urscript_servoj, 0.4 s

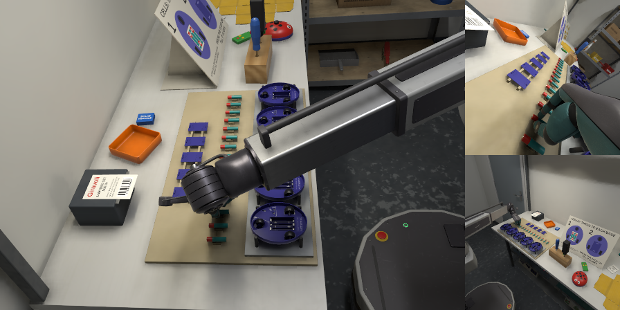R joints -26 81 241 -33 -98 116, 706 201 30, 0 0 -100, 0 -100 0, 0, tips 15 38 122, 17 58 121, 6 33 77, -8 29 69, -17 31 61. Torso joints 689. Base. Camera 546 790 778, 13 -71 -69, -99 -8 -10
servoj([-0.4525, 1.4191, 0.241, -0.5813, -1.7119, 2.0292])
rq_move(255)
set_thumb([0.015, 0.038, 0.122])
set_index([0.017, 0.058, 0.121])
set_middle([0.006, 0.033, 0.077])
set_ring([-0.008, 0.029, 0.069])
set_little([-0.017, 0.031, 0.061])
set_torso([0.689])
set_base([0.000, 0.000, 0.0000])

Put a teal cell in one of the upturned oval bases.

servoj([-0.4744, 1.4684, 0.217, -0.5803, -1.7650, 2.0201])
set_thumb([0.016, 0.045, 0.120])
set_index([0.017, 0.053, 0.120])
set_middle([0.006, 0.032, 0.074])
set_ring([-0.008, 0.029, 0.066])
set_little([-0.016, 0.031, 0.061])
set_base([0.000, 0.000, 0.0002])
